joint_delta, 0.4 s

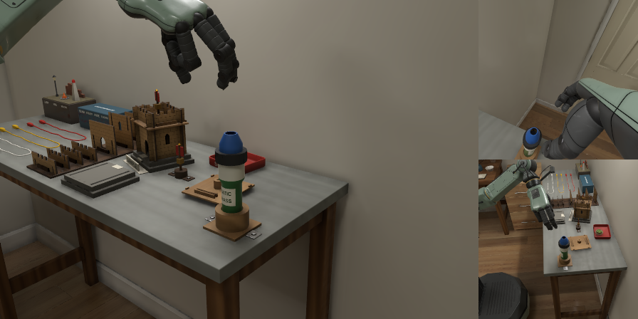R joints -3 6 117 -44 -103 83, 552 -126 295, 33 -9 -94, -5 -100 7, 76, tips 19 8 148, 31 104 150, 8 104 150, -13 48 79. Torso joints 827. Base. Camera 34 -608 405, 74 58 -34, 62 -79 -1

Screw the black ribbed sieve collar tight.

R499496509499500495501t500499500i501501500m500500500r500500500 B500500500
